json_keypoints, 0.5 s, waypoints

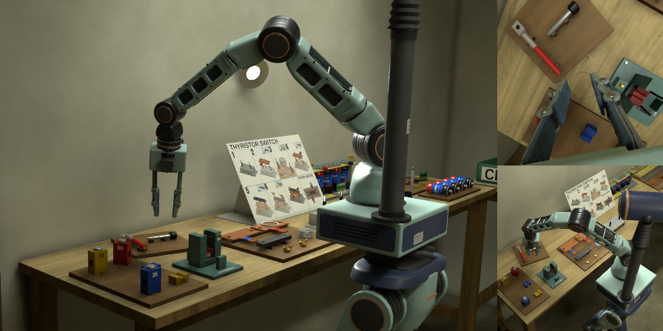R 544 230 148, 18 -13 -97, -73 -68 -5, 37. Base. Camera -727 1470 581, 61 -77 -17, -78 -63 3
{"arm": {"points": [522.3, 245.6, 264.6, 564.8, 249.2, 148.9, 523.4, 210.8, 146.3]}, "base": [0.0, 0.0, 0.000]}

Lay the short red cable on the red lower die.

{"arm": {"points": [570.1, 255.7, 245.0, 618.5, 265.3, 132.0, 592.7, 215.0, 130.8]}}
